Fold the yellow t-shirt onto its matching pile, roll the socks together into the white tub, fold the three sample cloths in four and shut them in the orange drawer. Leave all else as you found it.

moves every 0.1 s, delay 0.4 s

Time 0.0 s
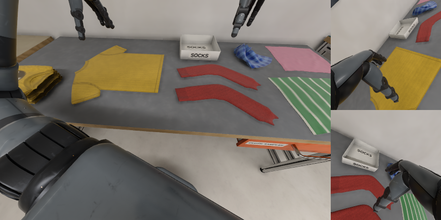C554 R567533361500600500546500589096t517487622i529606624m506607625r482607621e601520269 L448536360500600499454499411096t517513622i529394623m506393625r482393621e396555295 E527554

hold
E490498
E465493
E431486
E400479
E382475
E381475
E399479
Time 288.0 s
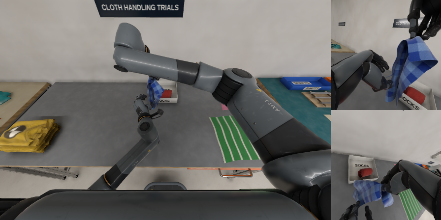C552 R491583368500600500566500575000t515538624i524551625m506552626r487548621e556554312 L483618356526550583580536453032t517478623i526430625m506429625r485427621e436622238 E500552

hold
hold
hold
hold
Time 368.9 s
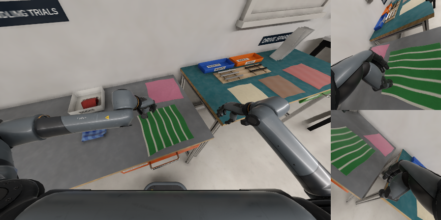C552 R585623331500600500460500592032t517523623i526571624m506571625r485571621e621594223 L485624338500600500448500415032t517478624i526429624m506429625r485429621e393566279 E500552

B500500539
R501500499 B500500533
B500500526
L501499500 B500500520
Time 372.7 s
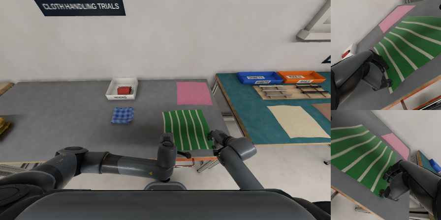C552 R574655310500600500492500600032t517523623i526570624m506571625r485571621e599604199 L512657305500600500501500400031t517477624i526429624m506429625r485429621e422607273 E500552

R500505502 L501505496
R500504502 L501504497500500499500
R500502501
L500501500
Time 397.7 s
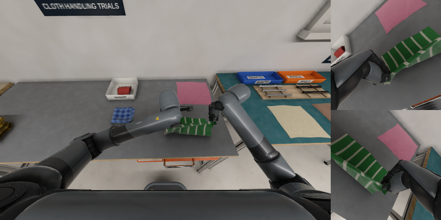C552 R574632336503592461491539592000t515542624i524552625m506555626r487547621e607607251 L514633326504592461508461408000t516462624i524448625m506448625r487452621e434603284 E500552

R500511517494499499500 L498512516494499499500
R501510515494499499500 L499511514495499500500
R501509512495500499500 L499510512496500500500
R501506507 L498507507497500500500
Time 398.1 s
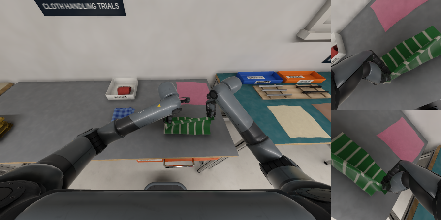C552 R573635345504587451491549587000t515542623i524552625m506556626r487547621e603605264 L513636334504587451508451413000t516462624i524448625m506448625r487452621e437601288 E500552

hold
R501500500
L499500499
hold
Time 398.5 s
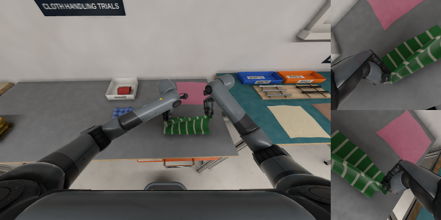C552 R573639350505583444491556582000t515542623i524552625m506556626r487547621e600602272 L513641339505583444508444418000t516462624i524448625m506448625r487452621e441599290 E500552

hold
hold
hold
hold
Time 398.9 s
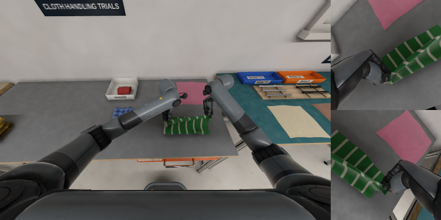C552 R573639351506583444491556582000t515543623i524552625m506556626r487547621e599602274 L513641340505583444508444418000t516462624i524448625m506448625r487452621e441599291 E500552

hold
L499501500
hold
hold
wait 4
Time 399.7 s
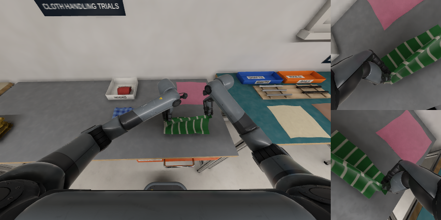C552 R573639351506583444491556582000t515543623i524552625m506556626r487547621e599602273 L513641340505583444508444418000t516462624i524448625m506448625r487452621e441599291 E500552

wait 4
R501498493501500500500 L499500497502501501500
R500496486503501500500 L499499494504501501500
R500495481504502499500 L499498491505501501500
R500495479505502499500 L499497490505502501500
R500495478505501500500 L499498489505502501500
R499496477505501500500 L499498488505502500500
R499497476505502500500 L499498487506501500500
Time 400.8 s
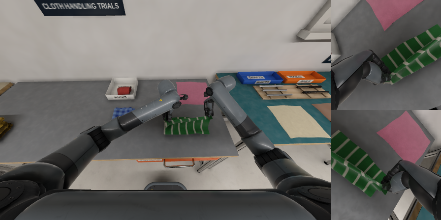C552 R573639347505585447492553584000t515543623i524552625m506556626r487547621e600603270 L513640338504585447507447416000t516462624i524448625m506448625r487452621e440599290 E500552

R499497475505502500500 L499499485506501500500
R499498475505501501500 L500499483506501501500
R500499475505500501500 L500500481506501501500
R501500473506500500500 L500501477506500500500
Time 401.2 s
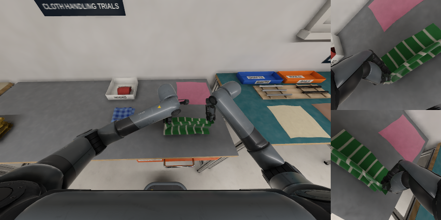C552 R572637338504589454494546588000t515543623i524552625m506556626r487547621e604606259 L513639334502589454505454412000t516462624i524448625m506448625r487452621e437601287 E500552

R500502472506500500500 L500502474506500500500e489505489
R500502474506500500500 L500502475506500501500
R500503480504500500500 L500503479504500501500
R500504492 L500504491501500500500
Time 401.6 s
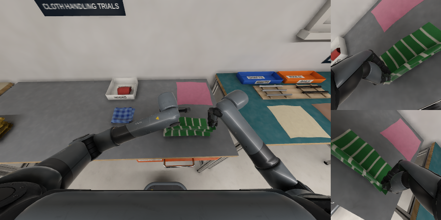C552 R572636327503592462495539592000t515543623i524552625m506556626r487547621e606608246 L513639326501593462504462407000t516462624i524448625m506448625r487452621e433604284 E500552

R500504505498500500500 L500505504498500500500
R500505516494500500500 L500505516494500500500
R500506523491500500500 L500504523491500499500
R500505525490500499500 L500504525490500499500
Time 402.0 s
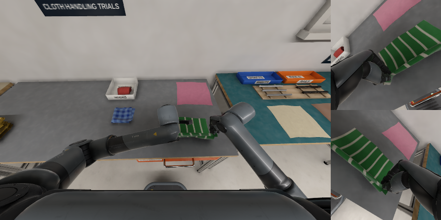C552 R572637318503595469495531595000t515543623i524551625m506556626r487547621e608608232 L513640317501595469504469405000t516462624i524448625m506448625r487452621e429606280 E500552

R500505524490500499500 L500505524490500500500
R500505521492500499500 L499506521491500500500
R500506518493500500500 L499506518493500499500
R500506517494500500500 L500506516494500499500
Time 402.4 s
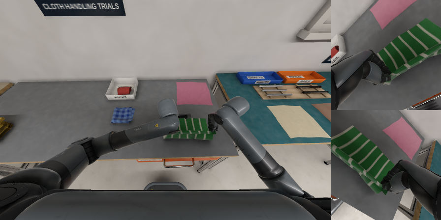C552 R572639324503591460495540591000t515543623i524552625m506556626r487547621e607609239 L513642323502592460504460408000t516462624i524448625m506448625r487452621e431605281 E500552

R500507515495500499500 L500507515495500499500
R500508514495500499500 L500507515495500500500
R500508513495500500500 L500507513495500500500
R500507511496500500500 L500507511496500500500
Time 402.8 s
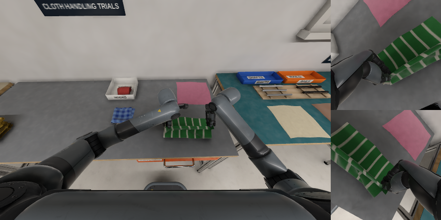C552 R572642333503586448495552585000t515544623i524552625m506556626r487547621e604608254 L513645332502586449504449414000t516462624i524448625m506448625r487452621e436603285 E500552

R500506509497500500500 L500506509497500499500
R500503505 L499503505
L499501501500500500500
hold
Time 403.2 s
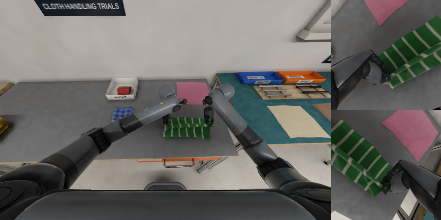C552 R572645339504581441495559581000t515544623i524552625m506556626r487547621e602606263 L513648338502581442504442419000t516462624i524448625m506448625r487452621e440601289 E500552

hold
hold
hold
hold
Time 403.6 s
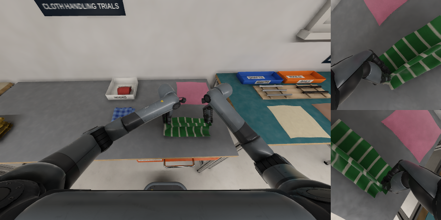C552 R572646341504580440495560580000t515544623i524552625m506556626r487547621e600606266 L513649339502580440503440420000t516462624i524448625m506448625r487452621e442600290 E500552

hold
hold
hold
hold
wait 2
